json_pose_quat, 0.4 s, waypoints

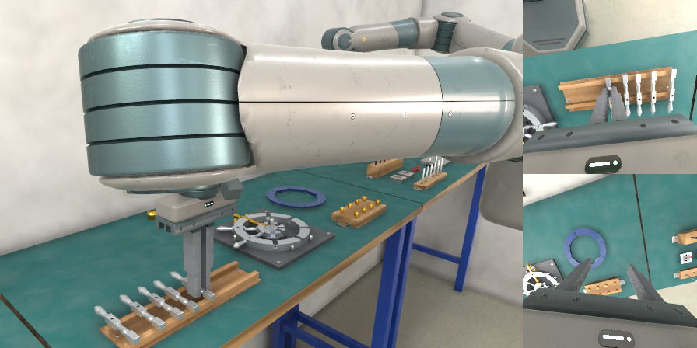R 607 -176 958, 0 0 -100, -36 -93 0, 87. L 433 436 807, -1 0 -100, -5 100 0, 9. Base. Camera -37 809 1186, 65 -71 -29, -73 -68 4
{"right": {"position": [0.607, -0.176, 0.958], "rotation": [0.001, -0.983, 0.185, -0.001], "gripper": 0.087}, "left": {"position": [0.433, 0.436, 0.807], "rotation": [0.003, 0.026, -1.000, -0.001], "gripper": 0.009}, "base": [0.000, 0.000, 0.000]}

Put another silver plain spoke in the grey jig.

{"left": {"position": [0.433, 0.433, 0.825], "rotation": [0.001, 0.039, -0.999, -0.003], "gripper": 0.000}}
